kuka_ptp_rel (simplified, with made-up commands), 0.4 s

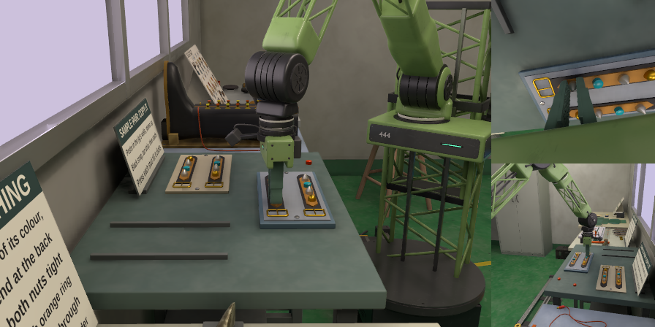R joints -2 46 95 0 39 49, 913 31 816, 0 0 -100, -72 -69 0, 13. Torso joints 553. Base. Camera 1649 549 1181, -74 -60 -30, -62 78 0

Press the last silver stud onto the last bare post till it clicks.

PTP_REL {A1 0.01, A2 -0.93, A3 -0.15, A4 0.00, A5 1.01, A6 -0.01}
GRIP(0.0)
SET_torso({t1 1.0})
